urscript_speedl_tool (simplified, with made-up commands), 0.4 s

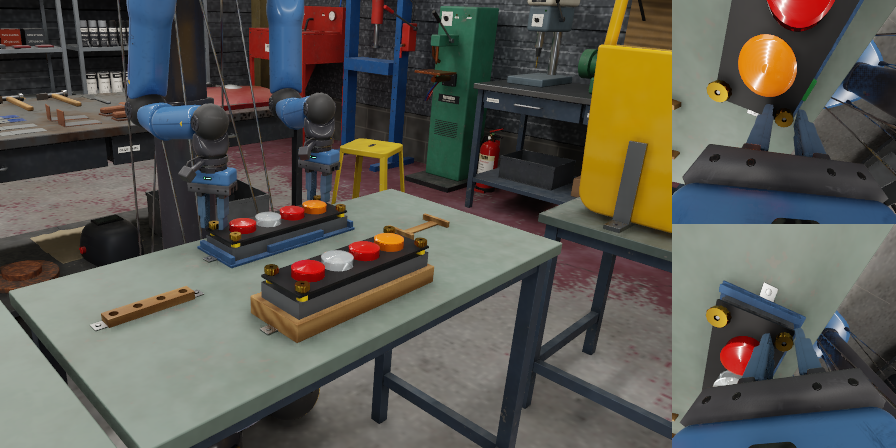R -255 460 1208, -1 100 0, -98 -1 21, 32. L -30 460 1415, 1 100 0, -84 1 54, 32. Base. Camera 525, 1 35 94, 100 -3 0

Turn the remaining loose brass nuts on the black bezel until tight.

right: speedl(in_tool([0.001, 0.000, 0.001, 0.00, 0.00, -0.56]), a=5)
right: rq_move(210)
left: speedl(in_tool([0.000, -0.001, 0.001, 0.00, 0.00, -0.57]), a=5)
left: rq_move(207)
set_base([0.000, 0.000, 0.000])
